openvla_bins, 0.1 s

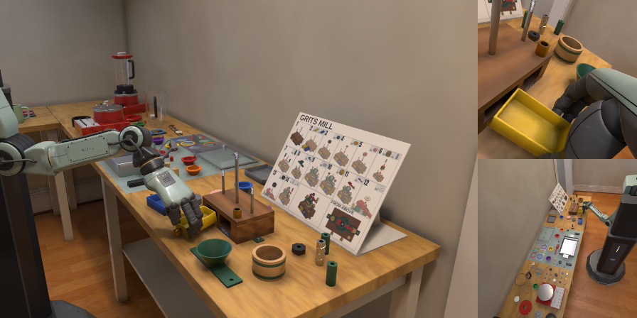R -141 174 1068, 14 89 43, 66 24 -71, 51, tips 19 20 149, 30 89 150, 8 90 150, -14 52 67. Base. Camera 1327, 0 -94 -33

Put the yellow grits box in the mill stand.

129 128 128 128 128 129 79 128 128 128 128 128 128 128 128 128 128 128 128 128 128 128
